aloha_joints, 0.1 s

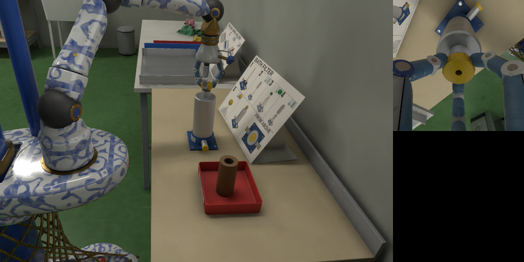R joints -61 36 -58 83 30 77 173, 514 202 245, 1 0 -100, -99 -16 -1, 34, tips 0 -24 146, 21 13 146, -22 12 146. Torso joints 564. Base. Camera 271 -786 691, 18 82 -54, 98 -18 6
[-1.070, 0.627, -1.007, 1.448, 0.528, 1.348, 3.021, 0.24, 0.000, -0.024, 0.146, 0.021, 0.013, 0.146, -0.022, 0.012, 0.146, 0.564, 0.000, 0.000, 0.000]

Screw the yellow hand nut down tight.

[-1.075, 0.628, -1.015, 1.447, 0.529, 1.353, 3.017, 0.13, 0.000, -0.010, 0.140, 0.005, 0.003, 0.137, -0.005, 0.001, 0.137, 0.564, 0.000, 0.000, 0.000]
